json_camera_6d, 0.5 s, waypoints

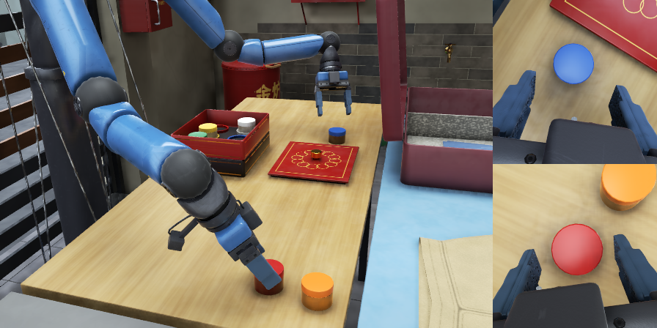R 28 173 812, 53 71 47, 27 38 -88, 78. L 275 -165 1477, 6 99 -15, -100 5 -3, 78. Base. Camera 526, -4 -92 -39
{"right": {"position": [0.028, 0.173, 0.812], "rotation": [0.804, -0.595, -0.004, 0.275, 0.378, -0.884], "gripper": 0.078}, "left": {"position": [0.275, -0.165, 1.477], "rotation": [0.017, -0.149, -0.989, -0.998, 0.053, -0.026], "gripper": 0.078}, "base": [0.000, 0.000, 0.000]}

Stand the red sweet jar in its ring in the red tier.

{"right": {"position": [0.040, 0.189, 0.822], "rotation": [0.804, -0.595, -0.004, 0.275, 0.378, -0.884], "gripper": 0.041}, "left": {"position": [0.275, -0.165, 1.478], "rotation": [0.018, -0.149, -0.989, -0.998, 0.053, -0.026], "gripper": 0.078}, "base": [0.000, 0.000, 0.000]}
